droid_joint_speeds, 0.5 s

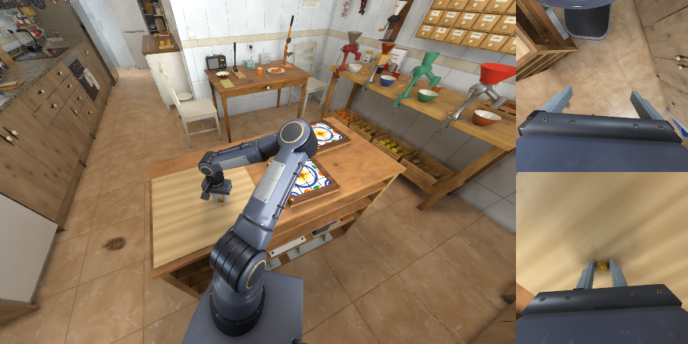R joints -61 -39 -93 120 -66 63 85, 234 -472 22, 0 0 -100, 100 6 0, 28. L joints -22 10 -1 83 -19 94 21, 405 183 323, 0 0 -100, 0 100 0, 110. Torso joints 513. Base. Head -79 47. Camera -13 -79 667, 13 -67 -73, -98 -20 0

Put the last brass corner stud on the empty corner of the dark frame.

[0.00, 0.00, 0.00, 0.00, 0.00, 0.00, 0.00, 1.00, 0.00, 0.00, 0.00, 0.00, 0.00, 0.00, 0.00, 0.00, 0.000, 0.000, 0.000, 0.000, 0.00, 0.00]
